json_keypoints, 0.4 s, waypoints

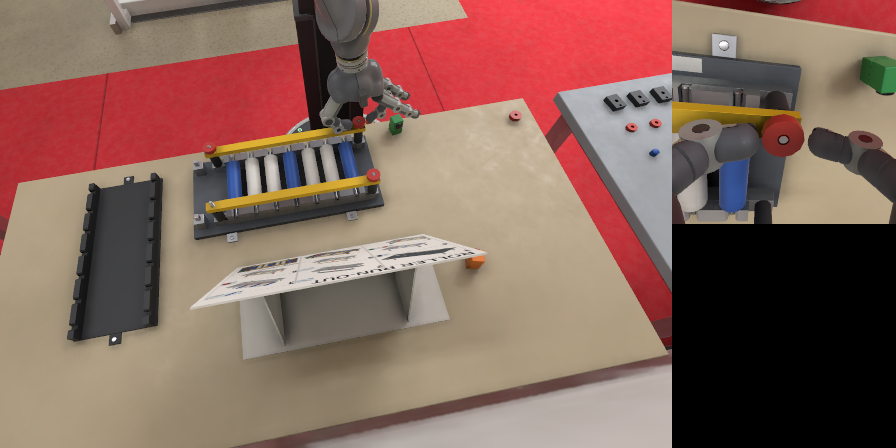R 415 16 945, -2 10 -99, -16 98 10, 33, tips 0 -29 158, 30 123 159, 0 27 160, -30 125 157. Base. Camera 988 -84 1594, -44 2 -90, 11 99 -3
{"arm": {"points": [417.2, 3.9, 1063.9, 419.2, -9.9, 941.8, 410.9, 42.4, 947.4], "thumb": [0.0, -29.5, 157.9], "index": [30.3, 122.9, 158.6], "middle": [0.0, 27.1, 160.2], "ring": [-30.3, 124.6, 157.1]}, "base": [0.0, 0.0, 0.000]}

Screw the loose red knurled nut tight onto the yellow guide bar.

{"arm": {"points": [423.5, 8.5, 1063.9, 434.5, 0.9, 941.7, 391.7, 32.1, 947.5], "thumb": [0.0, -30.1, 158.3], "index": [30.3, 124.2, 157.9], "middle": [0.0, 26.6, 160.1], "ring": [-30.3, 125.3, 156.3]}, "base": [0.0, 0.0, 0.001]}
